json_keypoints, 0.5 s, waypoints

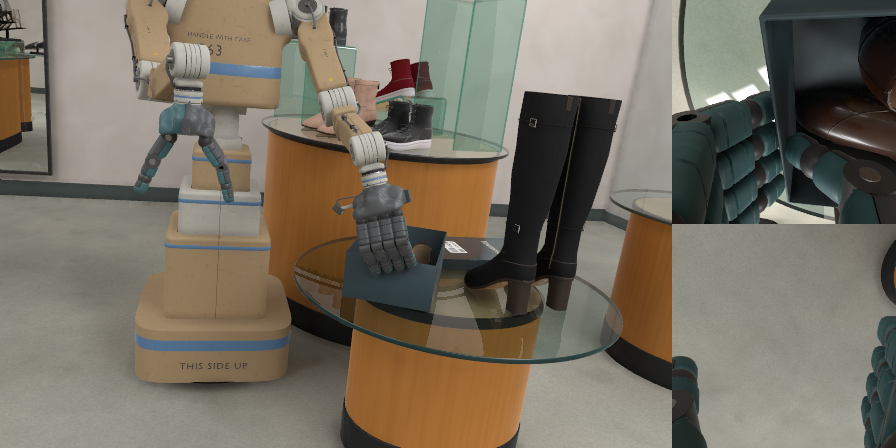R 642 -84 251, 0 0 -100, 0 100 0, 156, tips 0 -96 181, 43 93 184, 14 93 184, -14 93 184, -43 93 184. L 708 393 112, 29 27 -92, -87 48 -13, 0, tips 0 13 180, 43 -11 183, 14 -11 183, -14 -11 183, -43 -11 183. Camera 1951 -28 548, -94 21 -27, 19 98 9
{"right": {"points": [641.8, -83.6, 371.1, 641.7, -171.9, 251.2, 641.8, 4.5, 251.1], "thumb": [0.0, -95.8, 180.6], "index": [42.7, 92.9, 183.7], "middle": [14.2, 92.9, 183.7], "ring": [-14.2, 92.9, 183.7], "little": [-42.7, 92.9, 183.7]}, "left": {"points": [673.8, 361.0, 222.5, 699.5, 398.2, 110.9, 716.8, 388.5, 113.4], "thumb": [0.0, 13.3, 179.8], "index": [42.7, -10.7, 183.0], "middle": [14.2, -10.7, 183.0], "ring": [-14.2, -10.7, 183.0], "little": [-42.7, -10.7, 183.0]}}

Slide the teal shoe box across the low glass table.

{"right": {"points": [642.0, -83.9, 370.9, 641.8, -172.2, 250.9, 641.8, 4.2, 250.8]}, "left": {"points": [685.7, 375.2, 223.4, 713.2, 411.7, 112.0, 730.1, 401.3, 114.5], "thumb": [0.0, 1.7, 174.5], "index": [42.7, -6.6, 181.3], "middle": [14.2, -6.6, 181.3], "ring": [-14.2, -6.7, 181.3], "little": [-42.7, -6.6, 181.3]}}
